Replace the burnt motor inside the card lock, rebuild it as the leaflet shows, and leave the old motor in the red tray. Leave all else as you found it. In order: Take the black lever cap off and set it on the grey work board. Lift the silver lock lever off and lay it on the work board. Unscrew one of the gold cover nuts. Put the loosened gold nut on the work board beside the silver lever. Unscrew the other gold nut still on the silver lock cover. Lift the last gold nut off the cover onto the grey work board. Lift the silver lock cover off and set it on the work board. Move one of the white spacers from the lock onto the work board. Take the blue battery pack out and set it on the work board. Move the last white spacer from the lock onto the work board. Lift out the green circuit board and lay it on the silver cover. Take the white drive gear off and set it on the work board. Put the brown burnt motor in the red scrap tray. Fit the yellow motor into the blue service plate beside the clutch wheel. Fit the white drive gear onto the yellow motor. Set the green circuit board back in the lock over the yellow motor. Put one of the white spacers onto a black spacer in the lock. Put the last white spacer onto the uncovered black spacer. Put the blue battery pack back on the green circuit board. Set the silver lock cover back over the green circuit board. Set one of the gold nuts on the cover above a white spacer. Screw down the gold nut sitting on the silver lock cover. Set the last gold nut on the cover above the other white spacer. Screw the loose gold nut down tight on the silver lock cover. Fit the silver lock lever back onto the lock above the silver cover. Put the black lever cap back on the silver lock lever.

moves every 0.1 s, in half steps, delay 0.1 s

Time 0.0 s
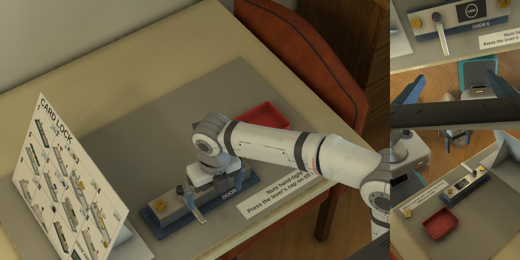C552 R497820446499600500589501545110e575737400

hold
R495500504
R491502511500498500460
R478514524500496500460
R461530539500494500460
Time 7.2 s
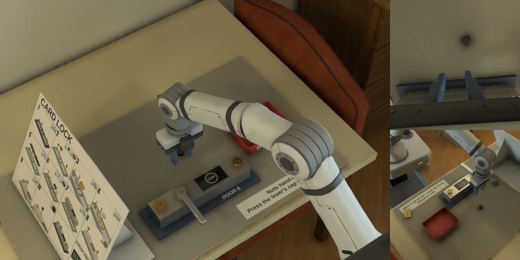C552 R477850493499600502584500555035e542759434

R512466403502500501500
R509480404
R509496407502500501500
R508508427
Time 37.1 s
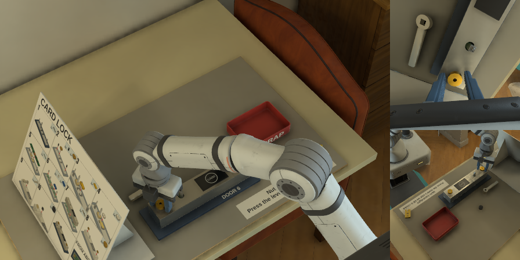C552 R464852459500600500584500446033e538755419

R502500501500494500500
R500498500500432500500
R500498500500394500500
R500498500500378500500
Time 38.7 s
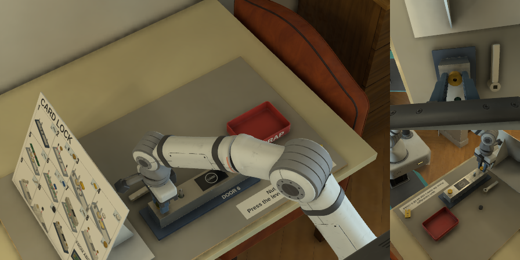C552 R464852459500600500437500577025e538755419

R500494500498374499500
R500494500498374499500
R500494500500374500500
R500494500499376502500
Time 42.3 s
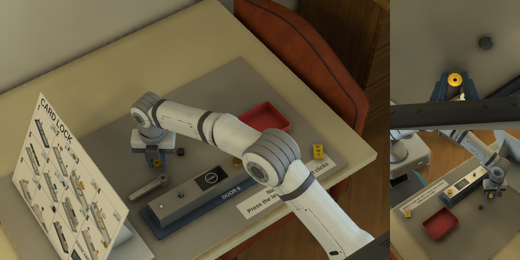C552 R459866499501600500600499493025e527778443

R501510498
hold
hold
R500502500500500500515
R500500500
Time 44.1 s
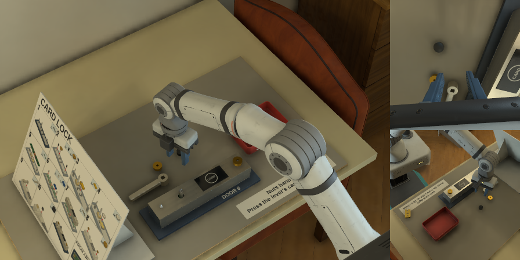C552 R479852497500600500568500426040e542761436

R602476484501614498500
R604478485501614498500
R602482484500612500500
R598484487500606500500
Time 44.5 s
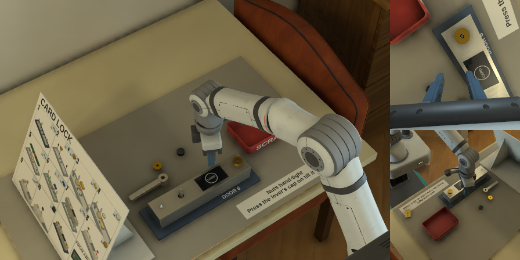C552 R501847493500600500493500400040e556750430

R577488490498584499500
R552490493499558497500
R527496495499530497500
hold
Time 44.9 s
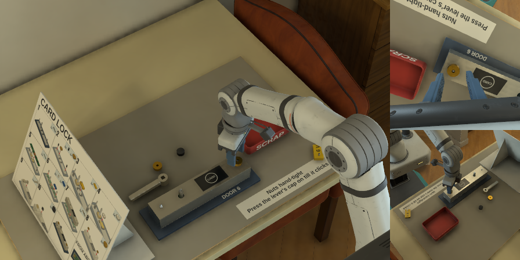C552 R512845492500600500450500413040e563746426

R500500500500502500500
hold
hold
R500514500
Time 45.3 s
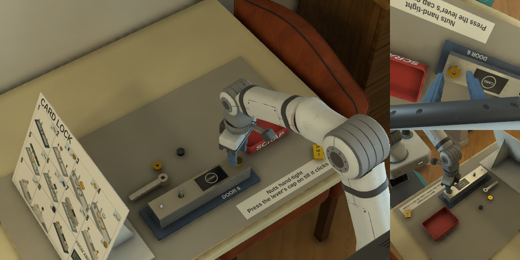C552 R513845492500600500449500414040e564746426

R502526501
R502532501
R502528501500500500475
R500520500
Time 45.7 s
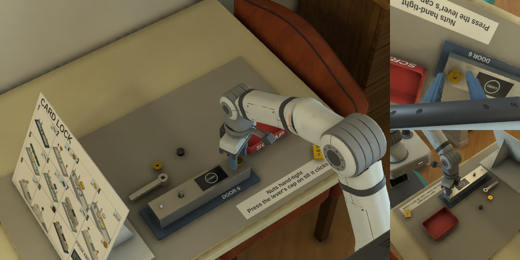C552 R513851492500600500449500414040e562747428

R500510500
hold
hold
hold
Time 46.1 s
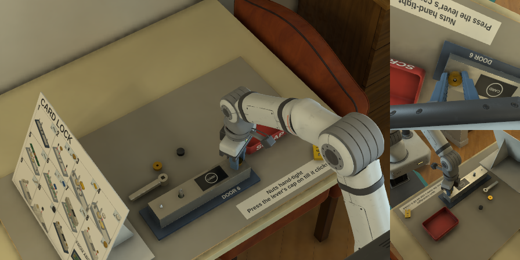C552 R513853492500600500449500414023e562747428

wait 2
R500500500500482500500
R500500500500462500500
R500500500500426500500
R500500500499396502500
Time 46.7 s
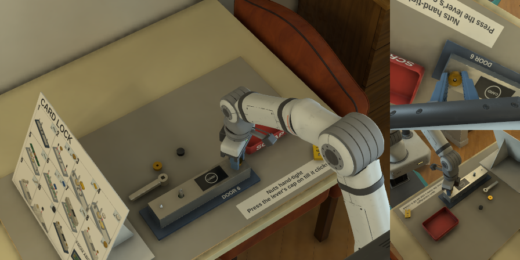C552 R513853492500600500465500406023e562747428

R500500500499378502500
R500500500499376502500
R500500500498376499500
R500500500498376499500
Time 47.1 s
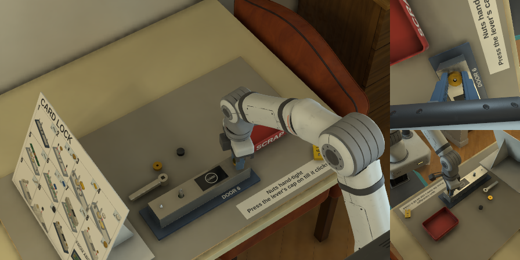C552 R513852492500600500548500412023e562747428

R500500500498374499500
R500500500497374501500
R500500500497376501500
R501500498500376500500
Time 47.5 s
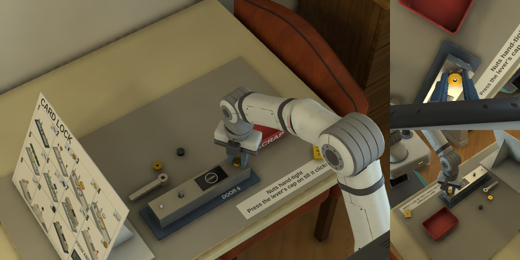C552 R513852492500600500596500472023e562747428

R501500498500374500500
R501500498499374502500
R501500498497376501500
R501500498498376499500
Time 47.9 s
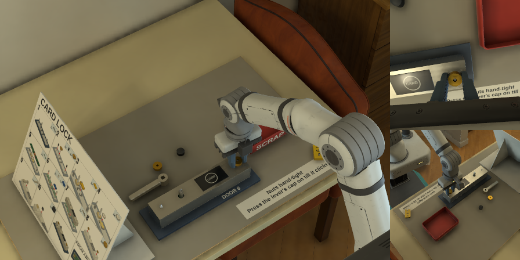C552 R513852492500600501582500558023e562747428

R501500498498376499500
R501500498498376499500
R500500500497374501500
R500500500497374501500
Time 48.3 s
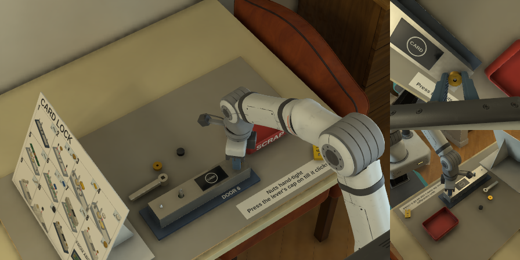C552 R513852492500600501495499600023e562747428

R500500500498376499500
R500500500500376500500
R500500500500374500500
R500500500497374501500
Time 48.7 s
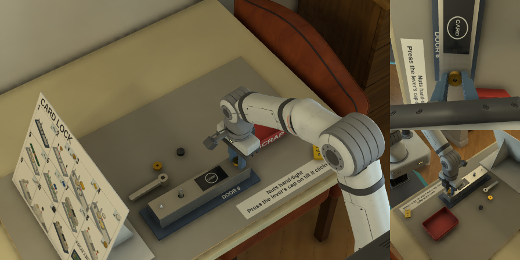C552 R513852492500600500426500567023e562747428

R500500500497376501500
R500500500500384500500
R500500500500424500500
hold
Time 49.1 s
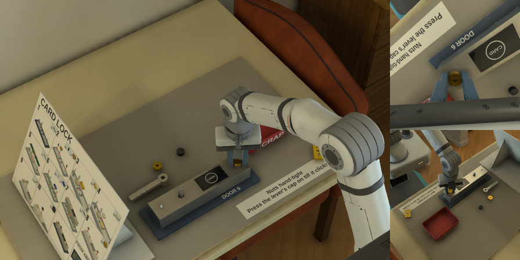C552 R513852492500600500402500479023e562747428

hold
hold
R500500500500516500510
R500500500500538500500
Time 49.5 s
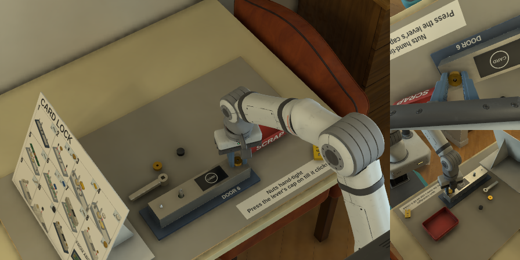C552 R513852492500600500403500474023e562747428

R500500500500572500500
R500500500500604500500
R500498500500620500500
R500498500501624498500
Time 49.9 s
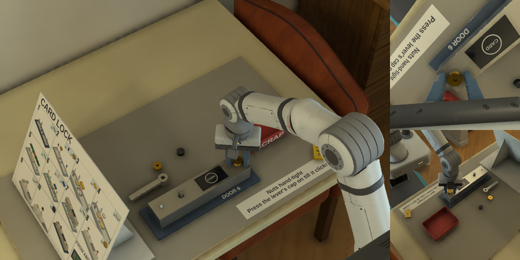C552 R513852492500600500402500521033e562747428

R500500500501626498500
R500500500501626498500
R501500498503624499500
R501500498503624499500
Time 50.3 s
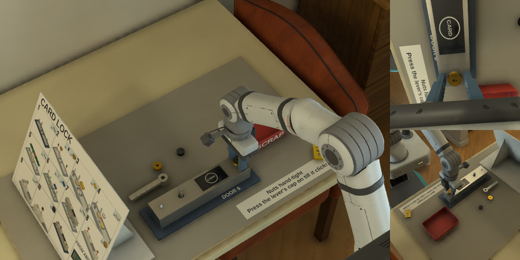C552 R513852492500600500455500590033e562747428

R500500500500624500500
R499500502500624500500
R500500500500624500500
R501498498501626498500
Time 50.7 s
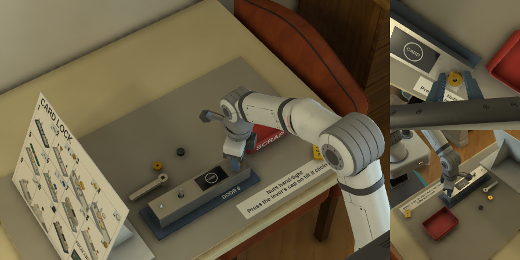C552 R513852492500600500551500586033e562747428

R502498501501626498500
R500500500500624500500
R500500500502624501500
R500500500503624499500
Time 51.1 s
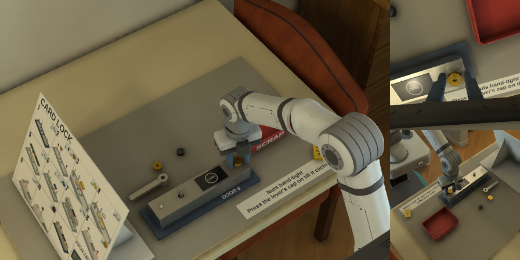C552 R513852492500600500599500513033e562747428

R500500500501624498500
R500500500500624500500
R500500500500626500500
R501498498500626500500
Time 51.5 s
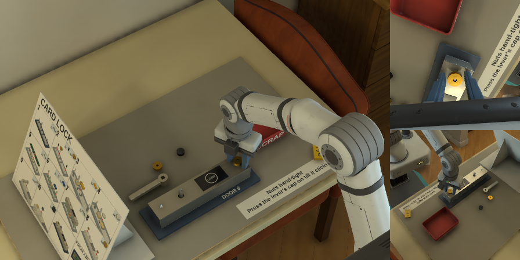C552 R513852492500600500580500440033e562747428

R500500500501624498500
R500500500501624498500
R500500500503624499500
R501500498502614501481
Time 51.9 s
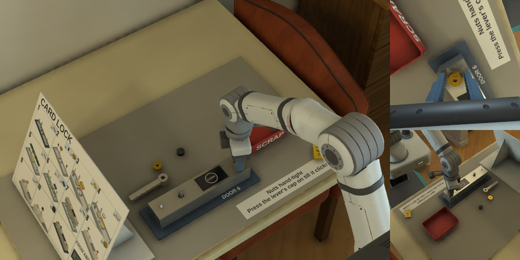C552 R513852492500600500503499400033e562747428

R501498498500560500500
R500500500500494500500
R499500502500432500500
R499498502500394500500
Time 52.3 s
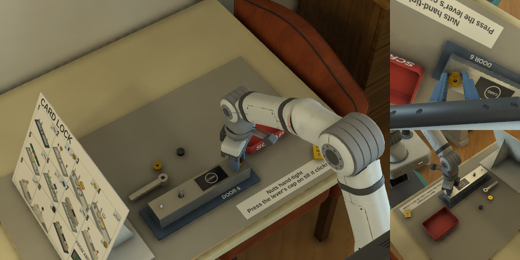C552 R513852492500600500460500409024e562747428

R497498501500378500500
R498498499499374502500
R498498499499374502500
R498498499497374501500
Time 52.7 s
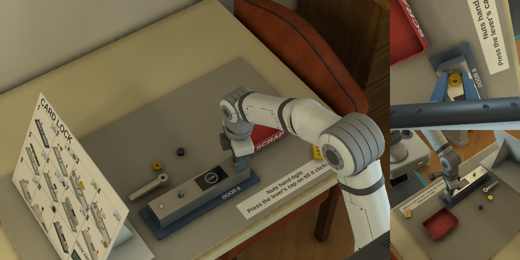C552 R513852492500600500538500408024e562747428

R498498499497374501500
R499498497497374501500
R499498497500376500500
R499498497500376500500
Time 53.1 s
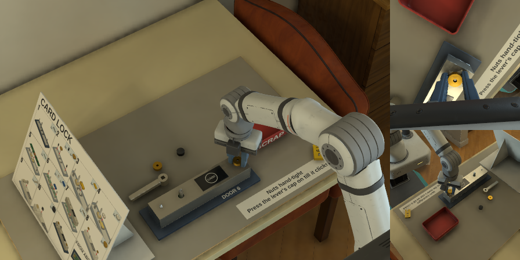C552 R513852492500600500596500472024e562747428

R501498498497374501500
R501500498497374501500
R501500498497376501500
R501498498500376500500
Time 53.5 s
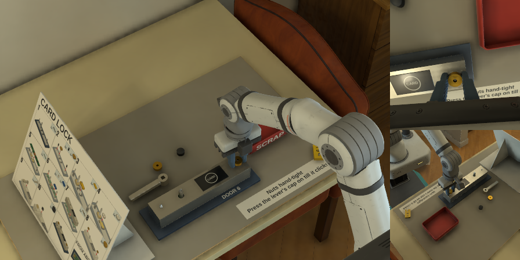C552 R513852492500600500582500558024e562747428

R503498499500376500500
R503498499500376500500
R503498499500374500500
R503498499498374499500
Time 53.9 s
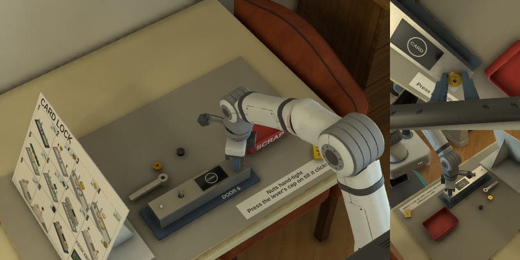C552 R513852492500600500495500600024e562747428

R503498499498376499500
R503498499498376499500
R502498501499376502500
R502498501499374502500
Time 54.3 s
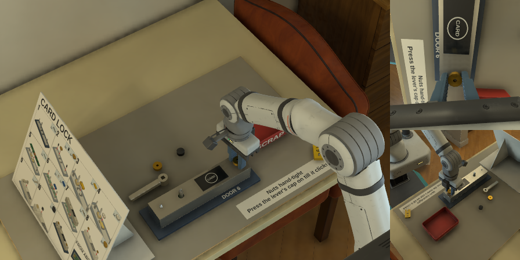C552 R513852492500600500419500559024e562747428

R502498501500374500500
R502498501500384500500
R502498501500426500500
R502498501500470500500
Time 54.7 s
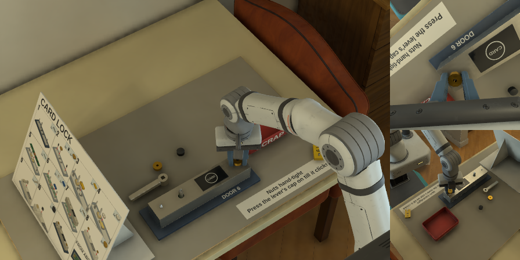C552 R513852492500600500401500486024e562747428

hold
hold
R499498502500516500510
R499498502500538500509
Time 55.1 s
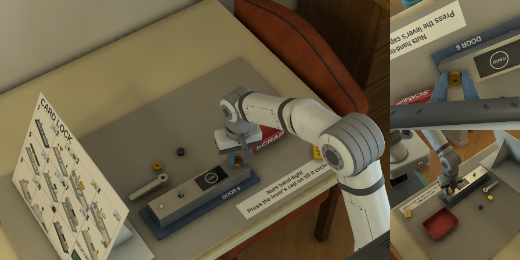C552 R513852492500600500404500473024e562747428

R500500500500574500500
R501500498501606498500
R501500498501622498500
R500500500501624498500
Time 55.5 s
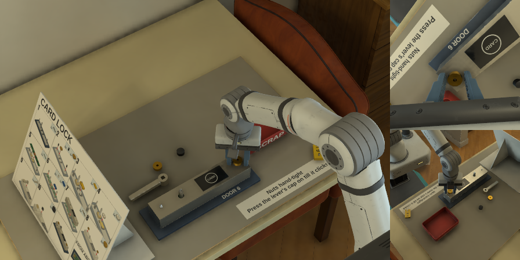C552 R513852492500600500405500532033e562747428

R500500500502624501500
R500500500503624499500
R500498500501624498500
R500500500500624500500
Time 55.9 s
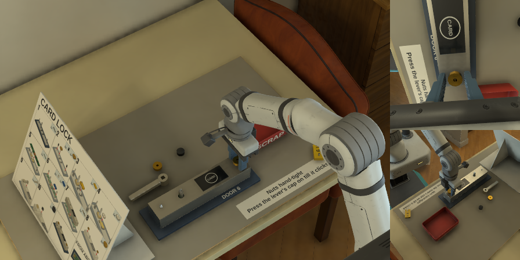C552 R513852492500600500455500589033e562747428

R500500500500626500500
R501500498500626500500
R500500500501624498500
R502500501501624498500
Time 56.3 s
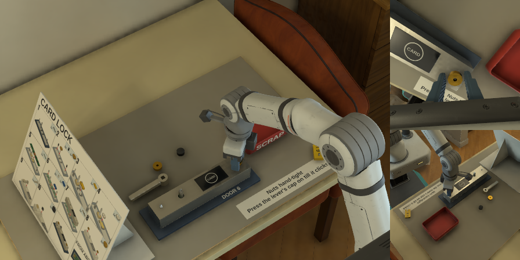C552 R513852492500600500552500586033e562747428

R500498500500624500500
R500498500500624500500
R500500500501624498500
R500500500501626498500
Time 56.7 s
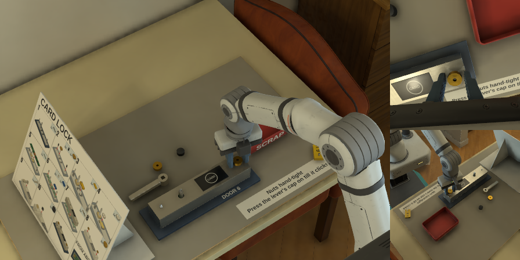C552 R513852492500600500599500514033e562747428

R500500500503626499500
R500500500502624501500
R501500498500624500500
R500500500500624500500
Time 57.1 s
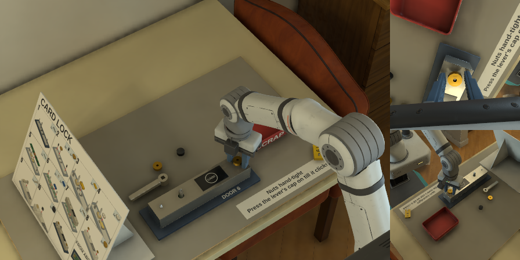C552 R513852492500600500572500431033e562747428

R500498500501624498500
R500500500501624498500
R500500500501626498500
R500500500502614501482
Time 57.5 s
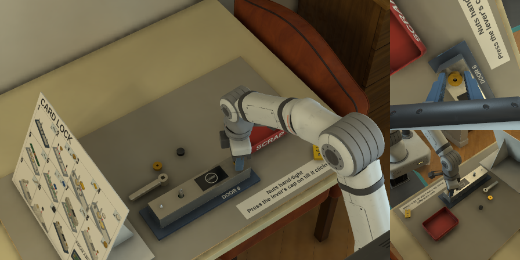C552 R513852492500600500503500400033e562747428

R500498500502558501500
R501498498500494500500
R500500500500434500500
R500500500500396500500
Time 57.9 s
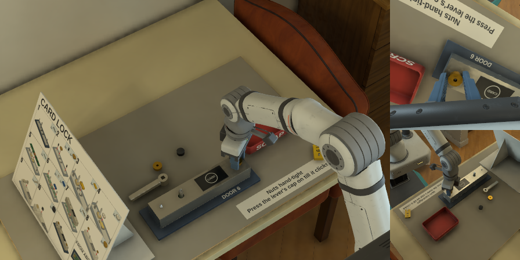C552 R513852492500600500465500406025e562747428

R500500500500378500500
R500500500500376500500
R500500500497376501500
R500500500497374501500
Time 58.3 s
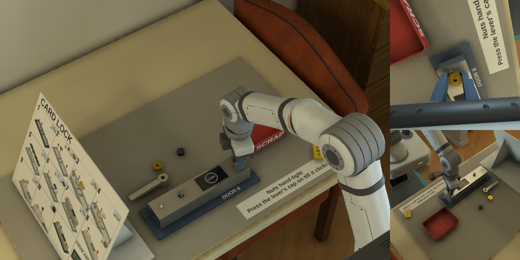C552 R513852492500600500548500412024e562747428

R500500500498374499500
R500500500500376500500
R501500498500376500500
R501500498498376499500
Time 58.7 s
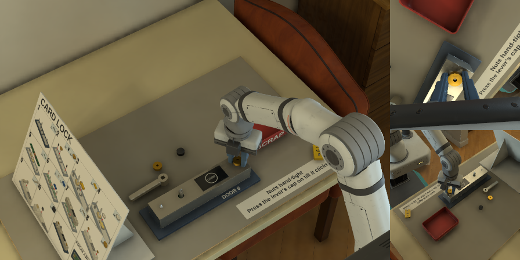C552 R513852492500600500599500483024e562747428

R501500498497374501500
R501500498497374501500
R501500498499376502500
R501500498500376500500
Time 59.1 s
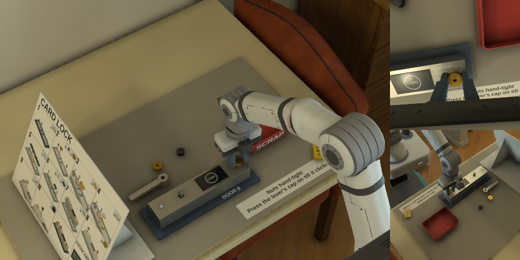C552 R513852492500600500575500567024e562747428

R501500498500376500500
R501500498498374499500
R501500498498374499500
R500500500498376499500
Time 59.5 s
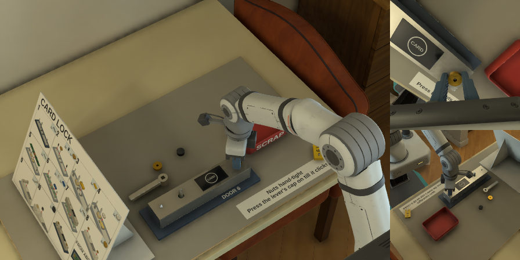C552 R513852492500600500506500600024e562747428

R500500500499376502500
R500500500499376502500
R500500500499376502500
R502500501500374500500
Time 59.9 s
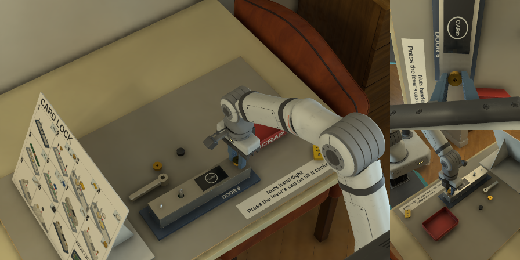C552 R513852492500600500419500559024e562747428

R500500500500374500500
R500500500500384500500
R500500500500426500500
R500500500500470500500
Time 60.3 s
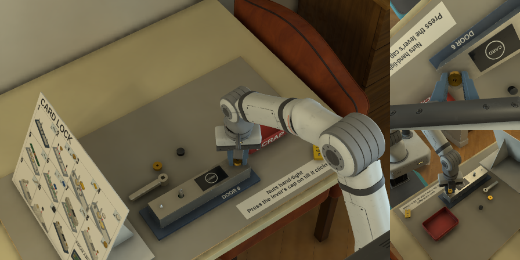C552 R513852492500600500402500479024e562747428

hold
hold
R500500500500516500510
R500500500500538500509
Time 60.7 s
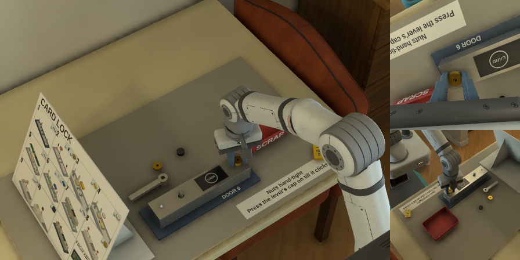C552 R513852492500600500404500473024e562747428

R500500500500574500500
R500500500500604500500
R500500500500620500500
R500500500501624498500
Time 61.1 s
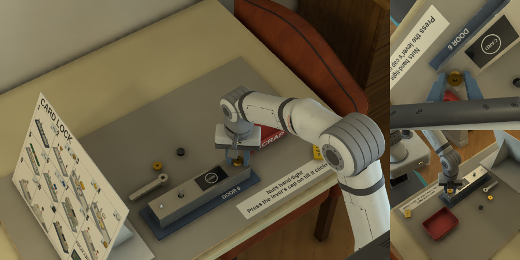C552 R513852492500600500405500531033e562747428

R500500500501626498500
R500500500501624498500
R501498498500624500500
R500498500500624500500
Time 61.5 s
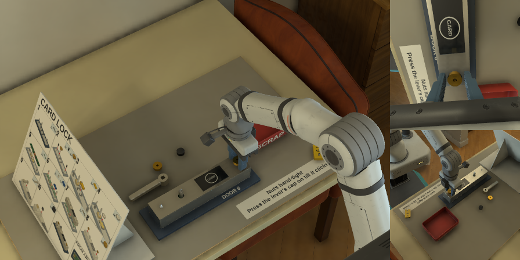C552 R513852492500600500465500594033e562747428

R500500500501626498500
R500500500501626498500
R500500500501624498500
R500500500502624501500
